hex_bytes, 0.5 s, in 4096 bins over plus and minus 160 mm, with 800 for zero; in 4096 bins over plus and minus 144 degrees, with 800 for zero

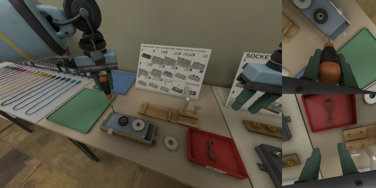R 308 210 186, 0 100 0, -96 0 29, 32. L -131 207 286, 1 100 0, -97 1 -22, 29. Base. Camera 419, 0 65 76, 100 0 0

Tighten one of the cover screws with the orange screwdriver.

800800800800800800B4C7FC7FF7F68067FD4BDFFF800800800
